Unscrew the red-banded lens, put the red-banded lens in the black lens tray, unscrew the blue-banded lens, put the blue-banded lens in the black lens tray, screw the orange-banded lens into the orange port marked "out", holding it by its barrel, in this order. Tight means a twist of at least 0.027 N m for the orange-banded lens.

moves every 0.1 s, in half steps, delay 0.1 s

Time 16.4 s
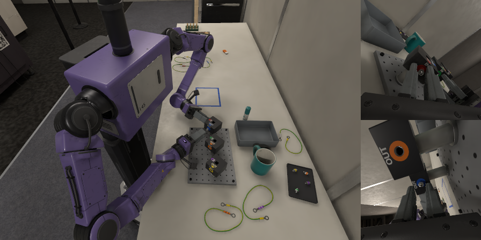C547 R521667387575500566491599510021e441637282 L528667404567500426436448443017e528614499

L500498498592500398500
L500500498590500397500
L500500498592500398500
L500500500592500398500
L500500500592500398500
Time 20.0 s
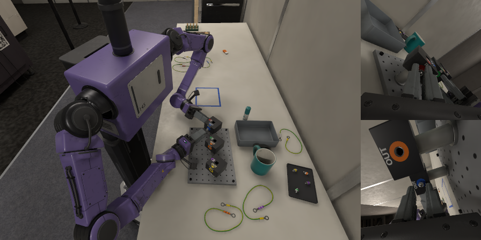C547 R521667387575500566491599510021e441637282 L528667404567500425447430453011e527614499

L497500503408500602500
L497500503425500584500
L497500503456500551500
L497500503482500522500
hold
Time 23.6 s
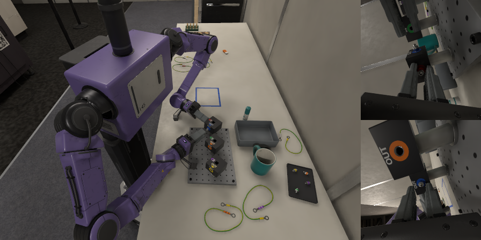C547 R521667387575500566491599510021e441637282 L528667404567500425535588531017e532613495

hold
L500500500500500500500
hold
L500500500483500518500
L500500500454500552500
L500500500427500583500
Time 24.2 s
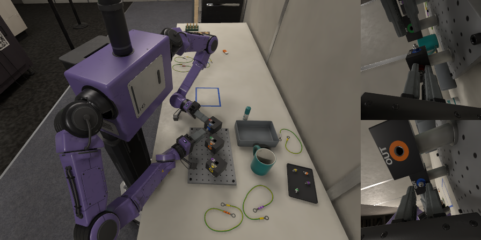C547 R521667387575500566491599510021e441637282 L528667404567500425533590529011e532613495

L500500500413500598500
L500500502408500600500
L500500502408500602500
L500500502408500602500
L500500502408500602500
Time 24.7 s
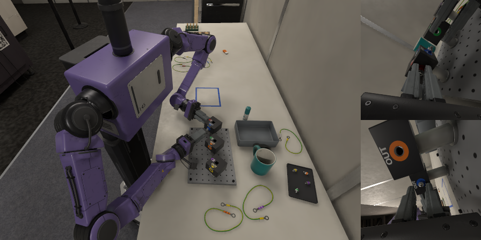C547 R521667387575500566491599510021e441637282 L528667404567500425467589470011e530613497

L498500501408500602500
L498500501408500602500
L498500501408500602500
L497500503407500604500
L497500503407500604500
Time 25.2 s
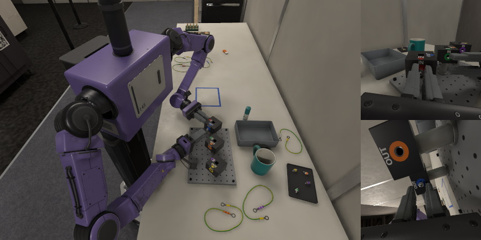C547 R521667387575500566491599510021e441637282 L528667404567500425426506433011e528614498

L497500503408500602500
L497500503408500602500
L497500503408500602500
L497500503408500602500
L497500503410500603500
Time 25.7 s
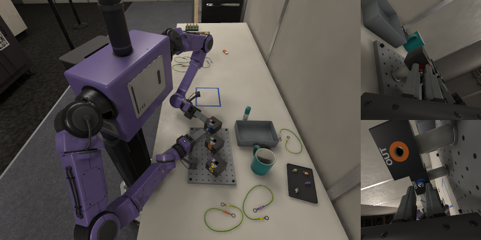C547 R521667387575500566491599510021e441637282 L528667404567499426459416464011e527614499

L497500503425502584500
L497500503454502552500
hold
hold
hold
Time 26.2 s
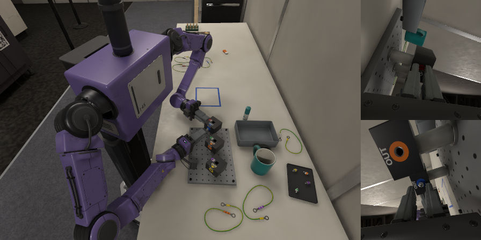C547 R521667387575500566491599510021e441637282 L528667404566500425510401509011e526614500

hold
L497500503502500499506
hold
hold
L500500500500500500500
L502500499515500481500
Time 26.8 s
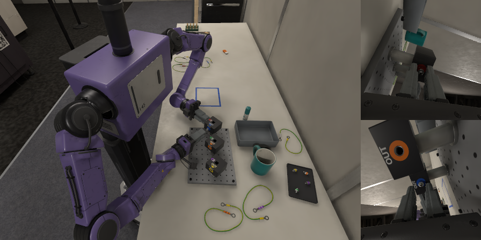C547 R521667387575500566491599510021e441637282 L527667405566500425510401509017e526613500

L502500499546500448500
L500500500573498417500
L500500500587498402500
L500498500590500397500
L500498498592500398500
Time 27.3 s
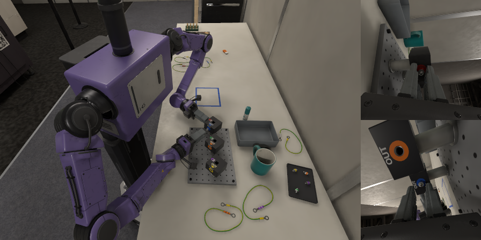C547 R521667387575500566491599510021e441637282 L528667405567500426471408474017e526614499

L500500498592500398500
L500500498592500398500
L500500500592500398500
L500500500592500398500
L500500500592500398500
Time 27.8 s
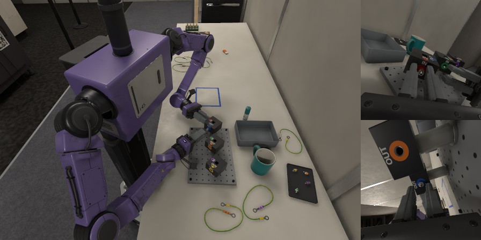C547 R521667387575500566491599510021e441637282 L528667405567500425426487434017e528613498

L500500498592500398500
L500500498593500396500
L500500498591500395500
L500500500592500398500
L500500500592500398500
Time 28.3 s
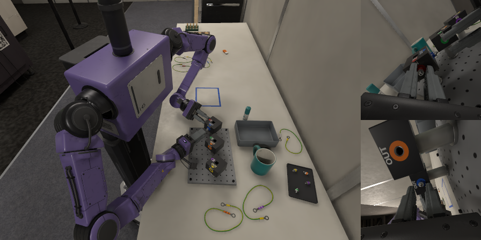C547 R521667387575500566491599510021e441637282 L528667404567500426455580460017e530614496

L500500500592500398500
L500500500592500398500
L500498500575500416500
L500500500546500450500
hold
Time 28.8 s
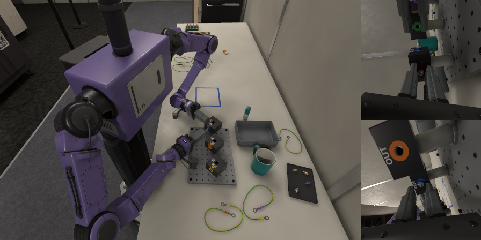C547 R521667387575500566491599510021e441637282 L528667404567500426527593524017e533613494

hold
hold
L500500500500500500500
hold
L500500500500500500491
hold
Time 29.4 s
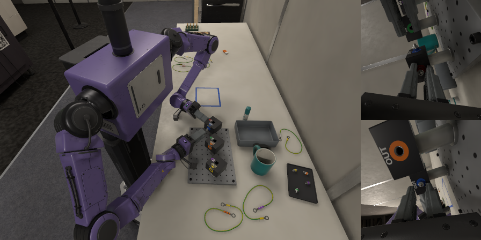C547 R521667387575500566491599510021e441637282 L528667404567500425535588531016e533613494

L500500500
hold
L500500500483500518500
L500500500454500552500
L500500500427500583500
L500500500413500598500
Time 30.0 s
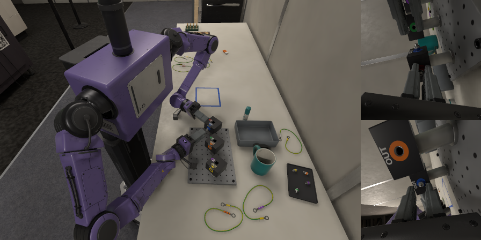C547 R521667387575500566491599510021e441637282 L528667404567500425525594522011e532613494

L500500502408500600500
L500500502408500602500
L498500501408500602500
L498500501408500602500
L498500501408500602500
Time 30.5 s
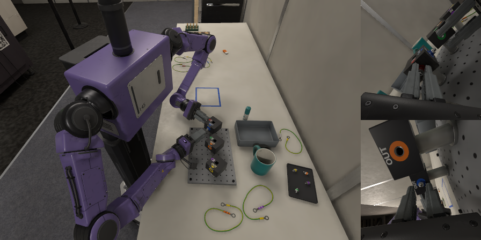C547 R521667387575500566491599510021e441637282 L528667404567500425453578458011e530613497

L498500501408500602500
L497500503408500602500
L497500503408500602500
L497500503408500602500
L497500503408500602500
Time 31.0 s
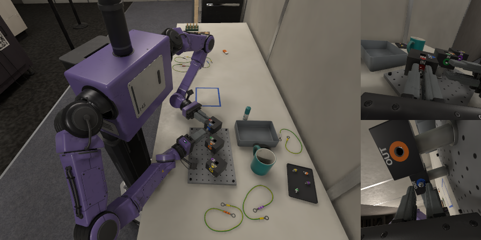C547 R521667387575500566491599510021e441637282 L528667404567500425426485434011e528614498

L497500503408500602500
L497500503408500602500
L499500504407500604500
L499500504407502604500
L499500504425500584500
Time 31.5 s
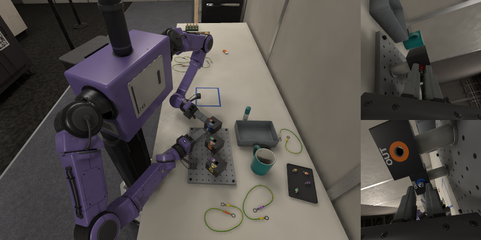C547 R521667387575500566491599510021e441637282 L528667404567500426473407476011e527614499

L499500504454500550500
hold
hold
hold
hold
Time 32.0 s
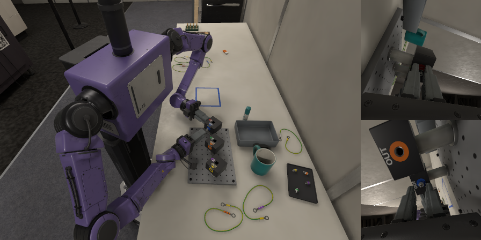C547 R521667387575500566491599510021e441637282 L528667404566499425510401510011e526614500

L499500504502500500506
hold
hold
hold
L500500498516500479500
L500500498546500448500
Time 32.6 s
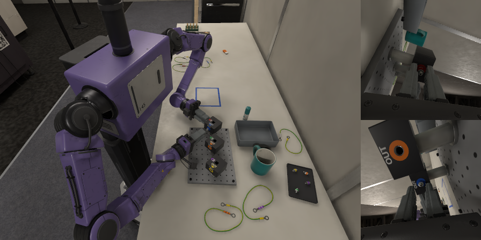C547 R521667387575500566491599510021e441637282 L527667405566500425511401509017e526613500

L500500500573500417500
L500498500587500402500
L498498500590500397500
L499500498592500398500
L500500498592500398500
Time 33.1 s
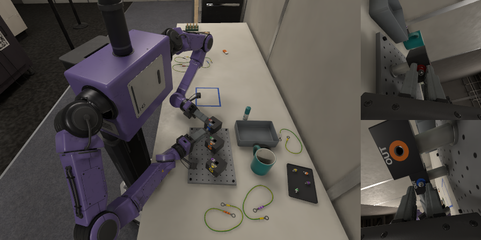C547 R521667387575500566491599510021e441637282 L527667405566500425457418462017e527613499

L500500498592500398500
L500500500591500395500
L500500500591500395500
L500500500591500395500e503502497
L500500500592500398500
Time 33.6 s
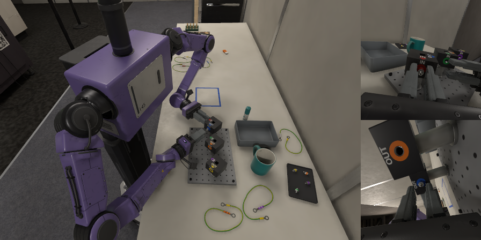C547 R521667387575500566491599510021e441637282 L527667405566500425426508434017e529614498

L500500498592500398500
L502500499592500398500
L502500499592500398500
L500500500592500398500
L500500500592500398500
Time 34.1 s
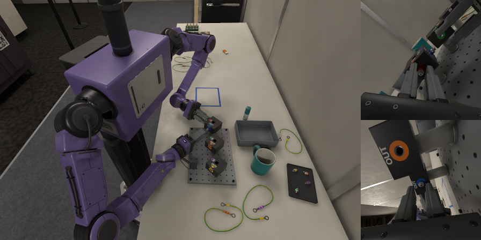C547 R521667387575500566491599510021e441638282 L528667405566500425468590472017e530613497

L500500500590500397500
L500500500575500416500
L500498498546500448500
hold
hold
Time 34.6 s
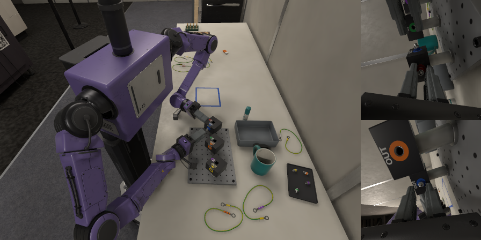C547 R521667387575500566491599510021e441638282 L528667405566500425533590529017e532613495

L500500500
hold
L500500500500500500491
hold
hold
hold
